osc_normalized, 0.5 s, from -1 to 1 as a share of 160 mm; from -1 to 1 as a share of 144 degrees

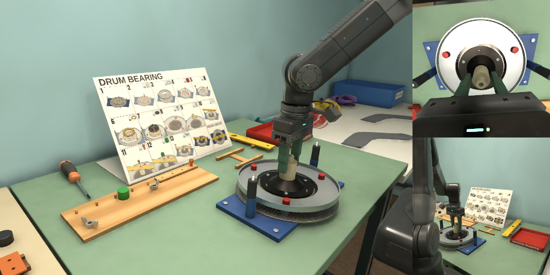R 376 149 940, 0 0 -100, 0 100 0, 46. Base. Camera 76 754 1239, 65 -68 -34, -72 -70 2

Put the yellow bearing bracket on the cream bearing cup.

[0.047, -0.040, 0.215, 0.000, 0.000, 0.000, 0.16, 0.000, 0.000, 0.000]
